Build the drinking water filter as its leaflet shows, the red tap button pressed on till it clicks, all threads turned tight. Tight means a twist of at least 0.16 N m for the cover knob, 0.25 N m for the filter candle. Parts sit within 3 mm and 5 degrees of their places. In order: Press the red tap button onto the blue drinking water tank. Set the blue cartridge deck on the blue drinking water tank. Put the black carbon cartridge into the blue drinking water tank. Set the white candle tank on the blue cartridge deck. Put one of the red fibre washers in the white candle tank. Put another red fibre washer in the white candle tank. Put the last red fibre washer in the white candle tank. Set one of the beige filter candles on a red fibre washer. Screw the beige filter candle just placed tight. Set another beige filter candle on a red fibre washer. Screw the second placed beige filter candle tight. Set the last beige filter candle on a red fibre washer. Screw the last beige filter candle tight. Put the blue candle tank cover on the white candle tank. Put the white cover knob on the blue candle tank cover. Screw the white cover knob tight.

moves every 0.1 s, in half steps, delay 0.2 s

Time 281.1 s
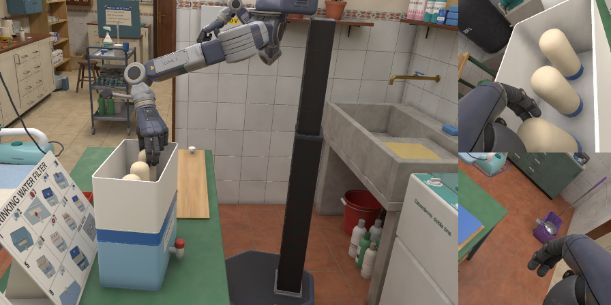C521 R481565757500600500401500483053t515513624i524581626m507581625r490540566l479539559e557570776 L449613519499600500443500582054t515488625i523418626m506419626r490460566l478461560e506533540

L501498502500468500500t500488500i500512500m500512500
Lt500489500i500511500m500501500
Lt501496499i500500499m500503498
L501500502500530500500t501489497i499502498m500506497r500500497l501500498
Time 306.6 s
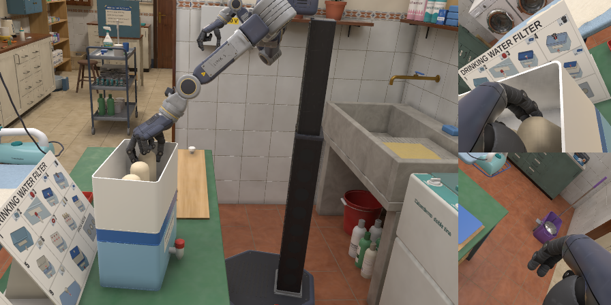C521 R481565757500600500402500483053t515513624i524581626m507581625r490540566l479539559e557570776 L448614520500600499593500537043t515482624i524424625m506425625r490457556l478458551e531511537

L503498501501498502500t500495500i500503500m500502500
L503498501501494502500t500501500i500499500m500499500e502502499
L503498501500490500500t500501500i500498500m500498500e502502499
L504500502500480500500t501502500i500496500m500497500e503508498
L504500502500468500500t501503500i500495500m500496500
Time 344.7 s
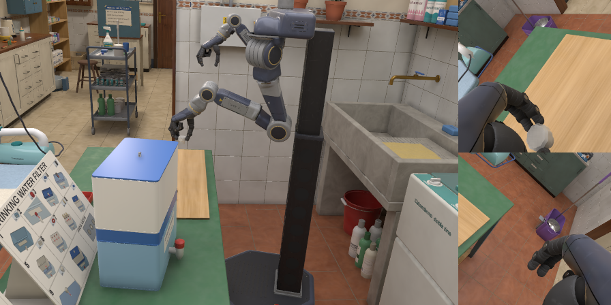C521 R481584758500600500402500483053t515513624i524581626m507581625r490540566l479539559e557589776 L461639640500600500595500469027t515473624i523432625m506431625r490457556l478458551e556618624

L489456399499464498500
L490456400500464500500t500488497i499507498m500505498
L491456399500464500500t500489498i500506499
L491458399499464498500t500490498i500505499m501504499
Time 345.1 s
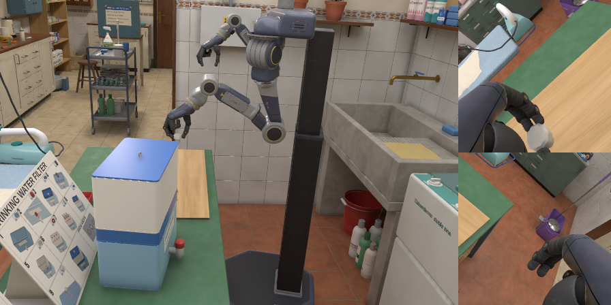C521 R481584758500600500401500483053t515513624i524581626m507581625r490540566l479539559e557589776 L459629619500600501600500497027t515473624i523432625m506431625r490457556l478458551e550620623

L491456399499464498500
L491456399498464501500m500504499
L490456400498462501500
L490456400500462500500e445488412
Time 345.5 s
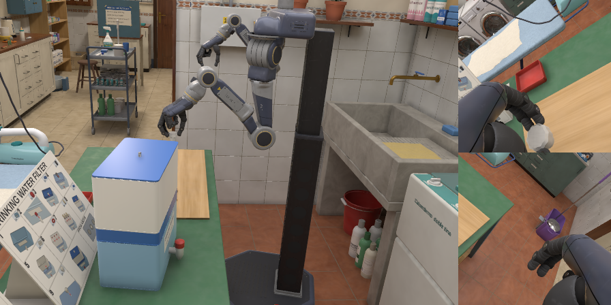C521 R481584758500600500402500483053t515513624i524581626m507581625r490540566l479539559e557589776 L457620597500600500597500524028t514474624i524432625m507431625r490457556l478458551e538623610

L490456400500464500500
L491456399499464498500
L492456401500464500500
L491456402500464500500
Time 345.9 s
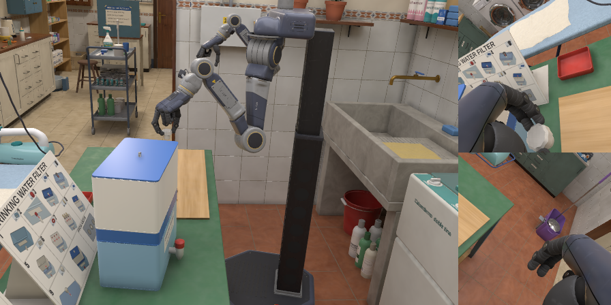C521 R481584758500600500402500483053t515513624i524581626m507581625r490540566l479539559e557589776 L454610575500600500586500551028t514474624i524432625m506431625r490457556l478458551e526620592

L491456402500464500500
L492456401498464501500e464458438
L492456401497462499500t502489497m500505498e467456440
L492454401497462499500t502490498e467452447
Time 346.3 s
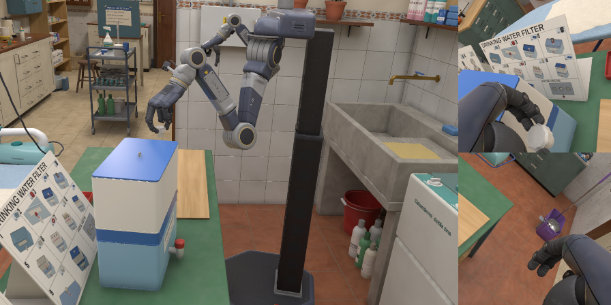C521 R481584757500600500402500483053t515513624i524581626m507581625r490540566l479539559e557589776 L452600553500600501569499572028t514474624i524432625m506431625r490457556l478458551e516613577

L492454404498464501500t502489497i499506498e468450452
L492456404500464500500t501487497i499507498m500506498e470448455
L491456402500464500500t501485496e469444458
L491456402498464501500i499508498m500507498e471442461
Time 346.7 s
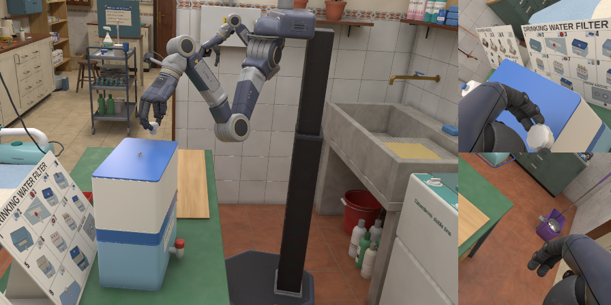C521 R481584757500600500402500483053t515513624i524581626m507581625r490540566l479539559e557589776 L450591531500600501546499589027t515474624i524432625m506431624r490457556l478458551e509602565

L492460404498464501500t501484496e472442466
L493466410498464501500e473442472
L495488428497464499500e479458482
L496510448497468499500
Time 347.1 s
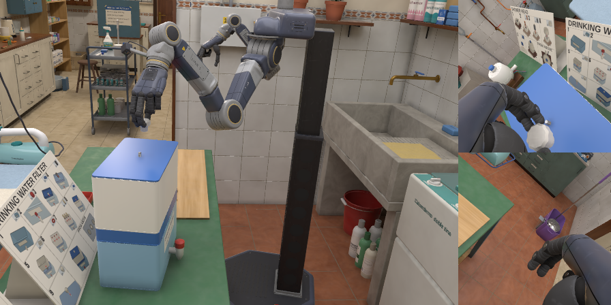C521 R481584757500600500402500483053t515513624i524581626m507581625r490540566l479539559e557589776 L448582509500600501519499598027t515473624i524432625m506431625r490457556l478458551e503589556

L497524473497478499500
L499526491498486501500
L503518501498492501500t501487497i499507499
Lt501489498i499506499m500505499
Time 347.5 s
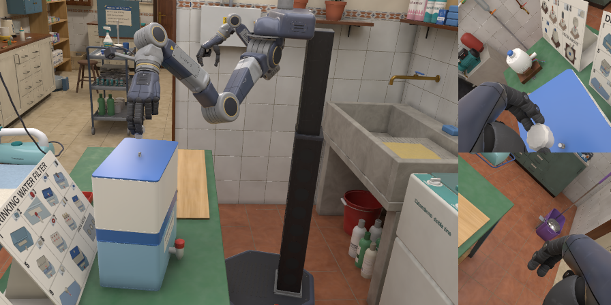C521 R481584757500600500402500483053t515513624i524581626m507581625r490540566l479539559e557589776 L447584500501600501498499600027t515473624i524432625m506431625r490457556l478458551e499583553

hold
hold
Lt501489497
hold
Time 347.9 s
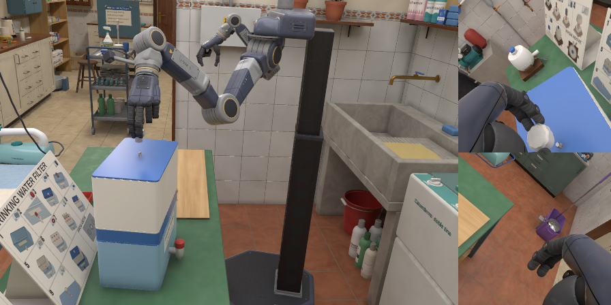C521 R481584757500600500402500483053t515513624i524581626m507581625r490540566l479539559e557589776 L447586500500600500496500600027t515474624i524432625m506431625r490457556l478458551e499584554

hold
L504498502
hold
hold
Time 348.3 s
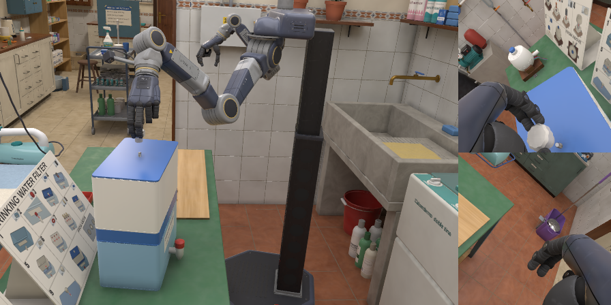C521 R481584757500600500402500483053t515513624i524581626m507581625r490540566l479539559e557589776 L447586500500600500496500600027t515474624i524432625m506431625r490457556l478458551e499584554

hold
L504508500
L504518500
L504526500
L504528500
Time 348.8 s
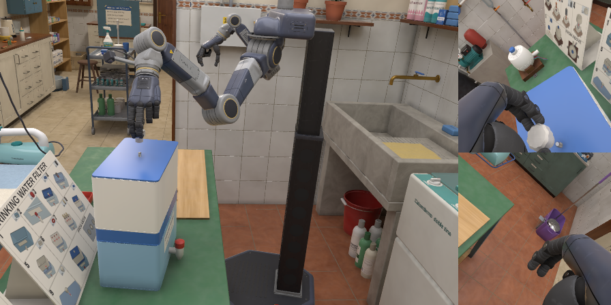C521 R481584757500600500402500483053t515513624i524581626m507581625r490540566l479539559e557589776 L447587500500600500496500600027t515474624i524432625m506431625r490457556l478458551e500585554

L504524500
L503520501
L503516501
L503512501
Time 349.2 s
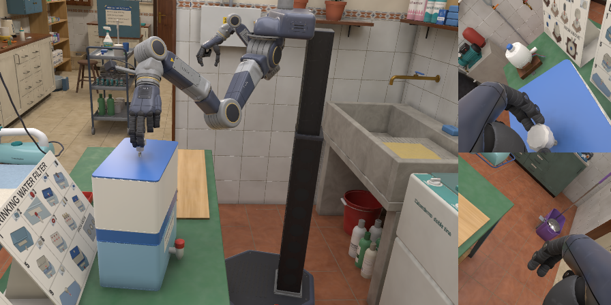C521 R481584757500600500402500483053t515513624i524581626m507581625r490540566l479539559e557589776 L448592500500600500496500600027t515474624i524432625m506431625r490457556l478458551e501589556

Lt501487497i499507498m500506498
Lt501486496i499508498m499507497
Lt500489498i499506499m499506498
Lt500488497
